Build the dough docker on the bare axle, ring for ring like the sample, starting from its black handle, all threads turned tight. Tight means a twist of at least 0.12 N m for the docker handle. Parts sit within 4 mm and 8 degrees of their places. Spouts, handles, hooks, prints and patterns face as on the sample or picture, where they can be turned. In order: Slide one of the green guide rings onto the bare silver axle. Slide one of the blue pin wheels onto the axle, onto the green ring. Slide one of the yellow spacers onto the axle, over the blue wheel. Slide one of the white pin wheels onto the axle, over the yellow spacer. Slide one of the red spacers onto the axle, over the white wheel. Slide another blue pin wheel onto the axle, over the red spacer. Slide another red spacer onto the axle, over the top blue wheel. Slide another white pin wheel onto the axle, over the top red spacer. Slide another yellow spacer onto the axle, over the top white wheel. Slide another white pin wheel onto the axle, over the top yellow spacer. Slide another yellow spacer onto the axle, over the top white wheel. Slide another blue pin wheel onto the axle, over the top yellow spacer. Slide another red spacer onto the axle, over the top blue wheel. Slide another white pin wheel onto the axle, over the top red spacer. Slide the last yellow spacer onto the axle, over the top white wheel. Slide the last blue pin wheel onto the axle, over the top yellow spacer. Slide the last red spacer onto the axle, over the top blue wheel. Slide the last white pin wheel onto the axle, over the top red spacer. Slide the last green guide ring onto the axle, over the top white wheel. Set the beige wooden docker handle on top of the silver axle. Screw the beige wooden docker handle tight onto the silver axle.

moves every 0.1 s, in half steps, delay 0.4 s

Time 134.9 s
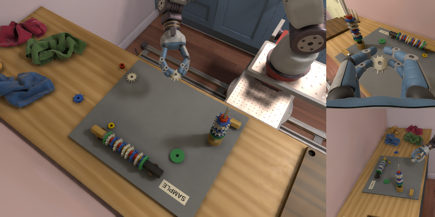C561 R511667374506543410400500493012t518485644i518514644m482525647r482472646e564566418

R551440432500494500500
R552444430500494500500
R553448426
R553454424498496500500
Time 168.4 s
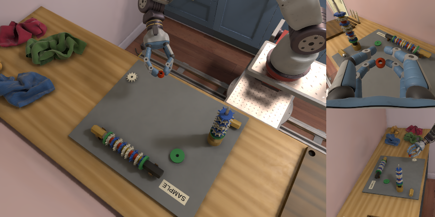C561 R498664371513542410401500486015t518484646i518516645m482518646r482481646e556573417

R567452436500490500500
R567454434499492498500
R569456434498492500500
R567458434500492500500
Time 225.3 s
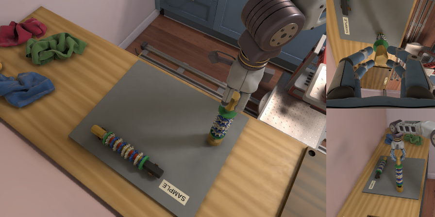C561 R546632325500600500530500595029t518477647i518522646m482521647r482477646e636554354

R500500500502390500500
R500500500500392500500
R500500500500392500500
R500500500500392500500
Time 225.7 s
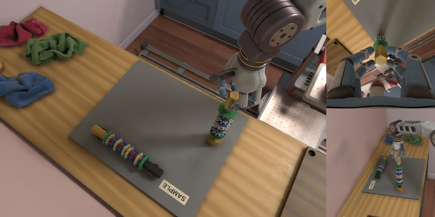C561 R547633325500600500451500587028t518478647i518522646m482522646r482478646e636554354

R500500500500390500500
R500500500500390500500
R500500500502392500500
R500500500502392500500
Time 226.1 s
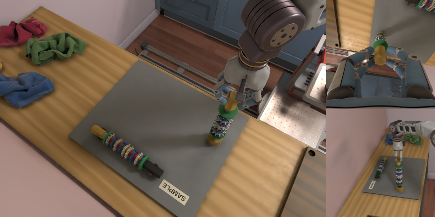C561 R547633325500600500401500514028t518478647i518522646m482522646r482478647e636554354

R500500500500392498500
R500500500500392498500
R500500500500390500500
R500500500500390500500
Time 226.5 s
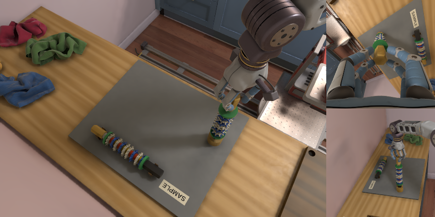C561 R547633325499600500417500445028t518478647i518522646m482522646r482478647e636554354

R500500500500392500500
R500500500502392500500
R500500500502392500500
R500500500500390500500
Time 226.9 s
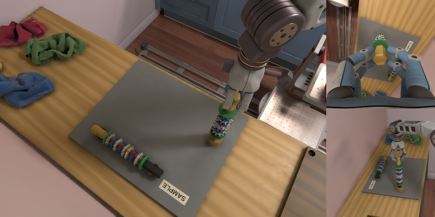C561 R547633325500600500484500401028t518478647i518522646m482522646r482478647e636554354

R500500500500390500500
R500500500500392500500
R500500500500398500500
R500500500500414500500
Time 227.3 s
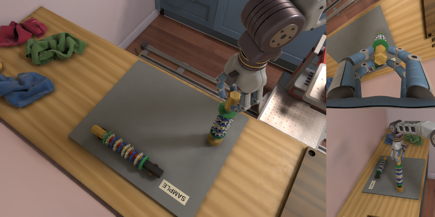C561 R547633325500600500561500421028t518478647i518522646m482522646r482478647e636554354

R500500500500438500500t500503500i500499501m500497500r500503500
R500500500500464500500t500505500i500496501m500495500r500505500
R500500500500484500500t500505500r500505500
R500500500t500505500i500495500m500495500r500505500
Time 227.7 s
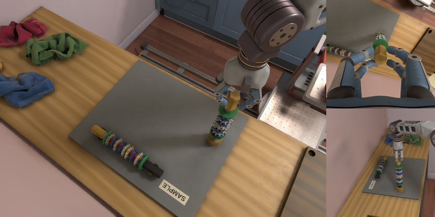C561 R547633325500600500599500486028t518478647i518522646m482522646r482478647e636554354

Rt500505500i500494500m500495500r500505500
Rt500505500i500494500m500495500r500505500
Rt500505500i500494500m500495500r500505500
Rt500499500i500494500m500495500r500505500
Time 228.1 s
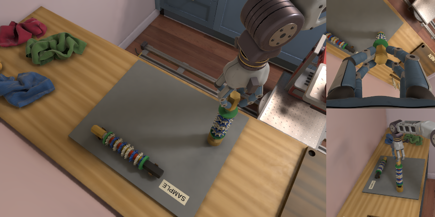C561 R547633325500600500599500511020t518483647i518519647m482518647r482482647e636554354

Ri500499500m500494500r500505500
Rt500499499i500500499m500494499r500505500
Rm500493499r500501499
Rt500502499i500496499m500497499r500503499
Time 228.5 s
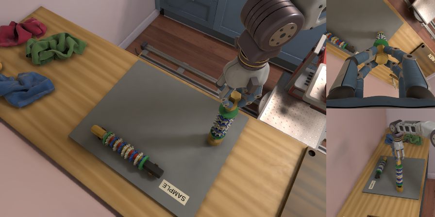C561 R547632325500600500599500510011t518486647i518514648m482513647r482488647e636554354

Rt500508498i500488496m500490496r500510496
Rt500513495i500481493m500484492r500518492
Rt500514494i500481491m500482490r500520490
R500500500t500508497i500487494m500488494r500514494
R500500500
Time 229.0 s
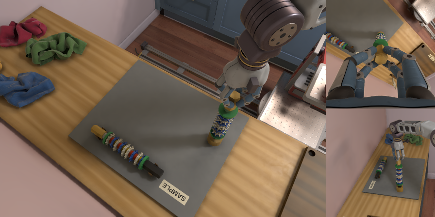C561 R547633325500600500599500510012t518484647i518513647m482510647r482489647e636554354

Rr500513494
hold
hold
R500500500500528500500
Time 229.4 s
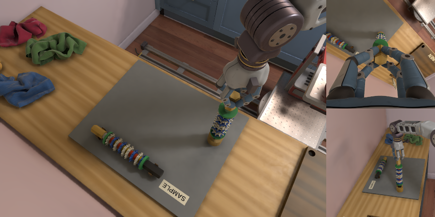C561 R547633325500600500599500510003t519490646i518509646m482506645r482492646e636554354

R500500500500558500500
R500500500500582500500
R500500500500600500500
R500500500500608500500t500507497i500487494m500488494r500514493
R500500500500610500500t500508496i500485493m500486493r500516492
R500500500500612500500t500509495i500483492m500484492r500518491
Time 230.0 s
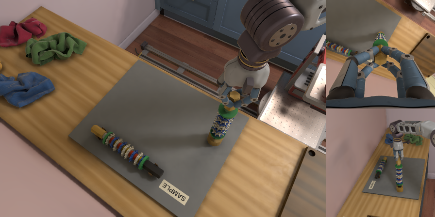C561 R547633325500600500598500481003t519490646i518509646m482506645r482492646e636554354

R500500500500612500500t499510495i500483491m500483491r500519490
R500500500498610500500
R500500500498610500500t499509496
R500500500500610500500
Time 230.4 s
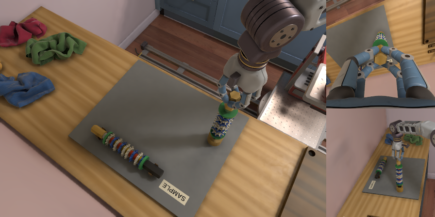C561 R547633325500600500554500416002t519490645i518508646m482506645r482492646e636554354

R500500500500610500500
R500500500500610500500
R500500500498610500500
R500500500498610500500
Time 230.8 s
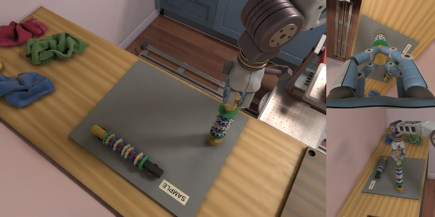C561 R547633325500600500464500407001t519491645i518508645m482506645r482493646e636554354

R500500500500610500500
R500500500500610500500
R500500500498610500500
R500500500498612500500
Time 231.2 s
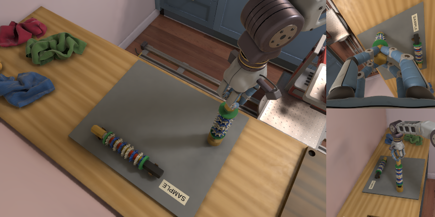C561 R547633325500600500411500454001t519491645i518508645m482506645r482493646e636554354

R500500500500612500500
R500500500500610500500
R500500500500610502500
R500500500500610502500
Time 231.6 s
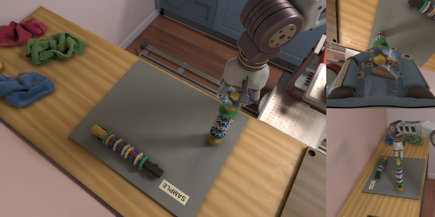C561 R547633325500600500406500534001t519491645i518508645m482506645r482493646e635554354

R500500500500610500500
R500500500500610500500
R500500500500610502500
R500500500500610502500
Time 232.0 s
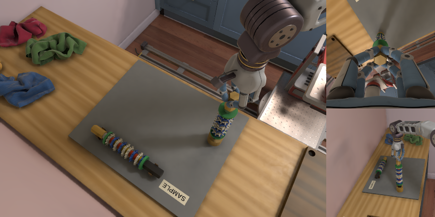C561 R547633325500600500462500593001t519491645i518508645m482506645r482493646e636554354

R500500500500608500500
R500500500500592500500
R500500500500570500500
R500500500500540500500t500507497i500486494m500486494r500516493
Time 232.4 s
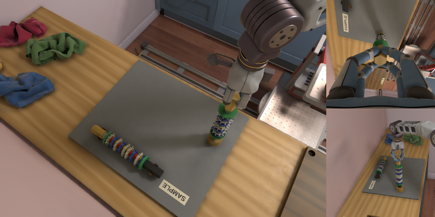C561 R547633325500600500543500590001t519491645i518508645m482506645r482493646e636554354

Rt500505498i500489495m500489495r500513494
R500500500500502500500
Rt499505498
Ri500489495m500489495r500513494
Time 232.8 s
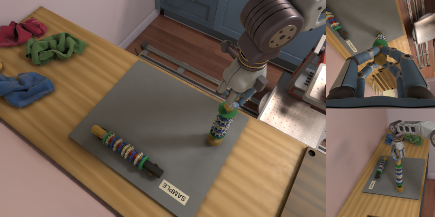C561 R547633325500600500588500548001t519491645i518508645m482506645r482493646e635554354

R500500500500496500500t499501499i500495497m500495497r500507496
R500500500500492500500t499494501i500506500m500507500r500495500
Rt499489501i500513501m500515501r500487500
Rt500488502i500514502m500516502r500486501
Rt500491501i500513501m500516501r500487501
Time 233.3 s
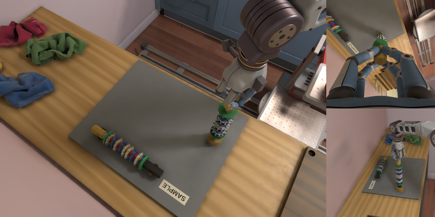C561 R547633325500600500588500547001t519490645i518508646m482506645r482492646e635554354

R500500500500496500500t500497501i500509501m500512501r500495501
R500500500500474500500i500503500m500504500
R500500500500448500500i500499500m500499500
R500500500500422500500i500497500m500496500
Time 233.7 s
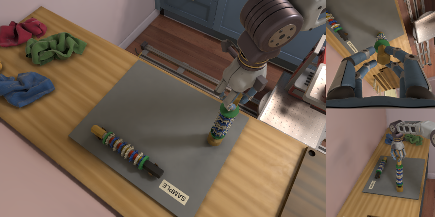C561 R547633325500600500587500550024t518479647i518519647m482518646r482481646e635554354

R500500500500404500500
R500500500500398500500
R500500500500398502500
R500500500500396502500
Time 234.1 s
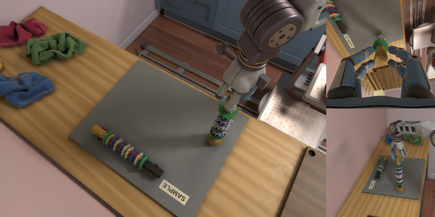C561 R547633325500600500570500572030t518478647i518524647m482525647r482478647e635554354

R500500500500396500500
R500500500502396500500
R500500500502398500500
R500500500500398500500
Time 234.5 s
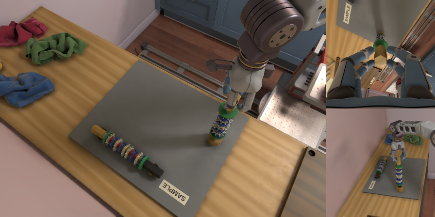C561 R547633325500600500501500600028t518478647i518522647m482522647r482478647e636554354

R498500500500396500500
R500500500500396500500
R500500500500396500500
R500500500500396500500
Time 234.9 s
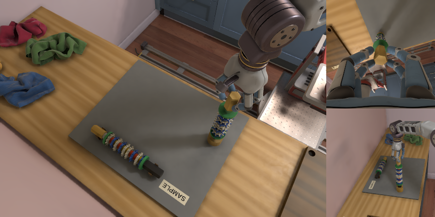C561 R547633325500600500430500572028t518478647i518522647m482522647r482478647e636554354

R500500500502396500500
R500500500502396500500
R500500500500398500500
R500500500500398498500
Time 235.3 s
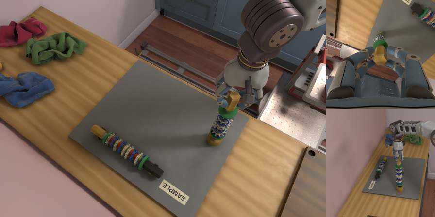C561 R546633325500600500400500501028t518478647i518522647m482522647r482478647e636554354

R500500500502396500500
R500500500500396500500
R500500500500396500500
R500502500502396500500
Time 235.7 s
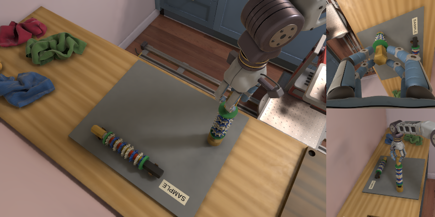C561 R547633325500600500435500424028t518478647i518522647m482522647r482478647e636554354

R500500500502396500500
R500500500500396500500
R500500500500400500500
R500498500500414500500
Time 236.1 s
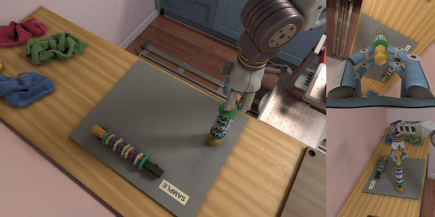C561 R547633325500600500508500400028t518478647i518522647m482522647r482478647e636554354

R500500500500434500500t500503500i500498500m500498500r500503500
R500500500500458500500t500506500i500494500m500495500r500506500
R500500500502480500500t500506500
Rt500506500i500494500m500495500r500506500
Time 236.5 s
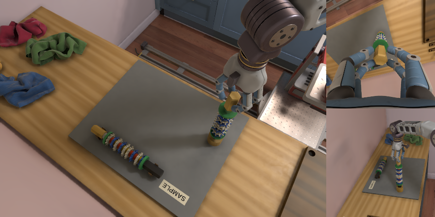C561 R547633325500600500567500426028t518478647i518522647m482522647r482478647e636554354

R500500500500498500500t500506500i500494500m500495500r500506500
R500500500t500506500i500494500m500495500r500506500
Rt500506500i500494500m500495500r500506500
Rt500507500i500494500m500495500r500506500
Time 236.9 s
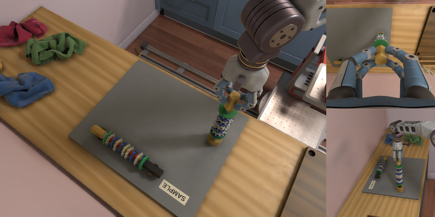C561 R546633325500600500584501446016t518484647i518517647m482517647r482483647e636554354

Rt500507499i500497499m500495500r500506499
Ri500499499m500494500r500501499
Rm500493499
Rm500492499
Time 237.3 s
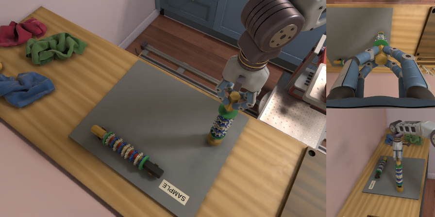C561 R546633325500600500585500447005t518490648i518512647m482513647r482489647e636554354

Rt500506497i500492497m500492496r500508497
R500500500500504500500t500511495i500485494m500486493r500516494
R500500500500526500500t500516492i500479490m500479489r500522490
R500500500500550500500i500479490m500479489r500521490
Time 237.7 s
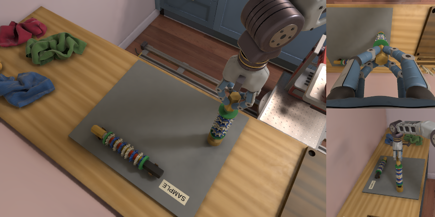C561 R546633325500600500585500447003t519492648i518512647m482511648r482489647e636554354

R500500500500572500500
R500500500500590500500t499514493
R500500500498598500500
R500498500498598500500
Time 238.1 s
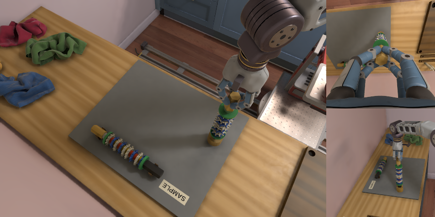C561 R546633325500600500577500436000t519495647i518509646m482509647r482493646e636554354

R500498500500598500500
R500500500500596500500
R500500500500582500500
R500498500500562500500
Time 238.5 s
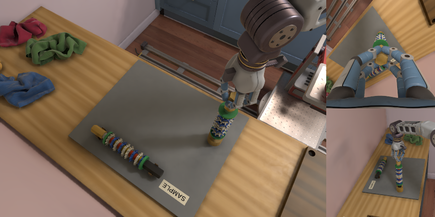C561 R546633325500600500520500402000t519496646i518509646m482508647r482493646e636554354

R500498500500536500500
hold
hold
hold
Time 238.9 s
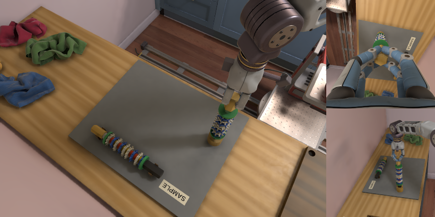C561 R546633325500600500457500410000t519496646i518509646m482508646r482493646e636554354

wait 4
R500498500500546500500
R500498500498586500500
R500498498498562500500
R500498500500522500500
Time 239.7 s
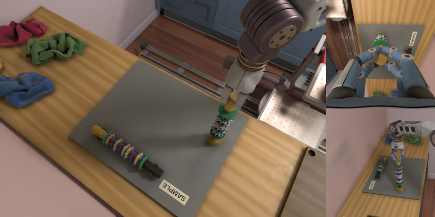C561 R546633325500600500448500415000t519496646i518509646m482508647r482493646e636554354

hold
hold
R500498500500546500500
R500498500500586500500
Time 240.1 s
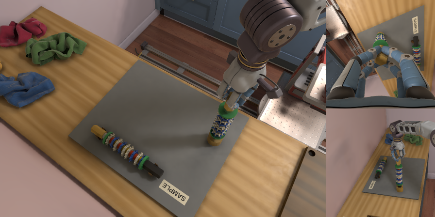C561 R547633325500600500419500442000t519496646i518509646m482508646r482493646e635554354

R500498500500562500500
R500498500500522502500
hold
R500498500500500500500
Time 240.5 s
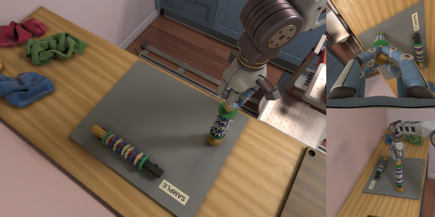C561 R546633325500600500411500455000t519496646i518509646m482508647r482493646e635554354

hold
R500498500500506500500
R500498500500538500500
R500498500498568500500
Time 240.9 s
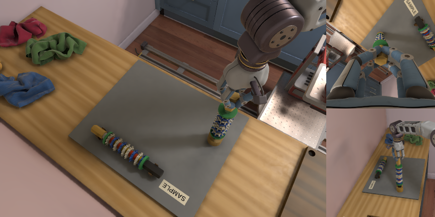C561 R546633325500600500402500481000t519496646i518509646m482508647r482493646e636554354

R500498500498552500500
hold
hold
hold
